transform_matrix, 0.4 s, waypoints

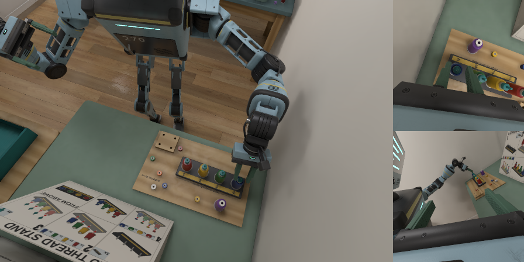R 381 -245 315, 26 96 -11, 89 -28 -36, 110. L 668 433 118, 49 -6 -87, -11 -99 0, 32. Base. Camera 860 259 778, -47 1 -88, -9 99 6
right matrix: 0.378 0.888 0.260 0.381 0.000 -0.281 0.960 -0.245 0.926 -0.363 -0.106 0.315; gripper: 0.110
left matrix: 0.864 -0.115 0.491 0.668 -0.099 -0.993 -0.058 0.433 0.494 0.001 -0.869 0.118; gripper: 0.032
base: 0.000 0.000 0.000

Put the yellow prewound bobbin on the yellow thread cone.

right matrix: 0.378 0.889 0.260 0.381 0.000 -0.281 0.960 -0.245 0.926 -0.363 -0.106 0.316
left matrix: 0.893 -0.173 0.415 0.693 -0.158 -0.985 -0.072 0.375 0.421 -0.001 -0.907 0.118; gripper: 0.035
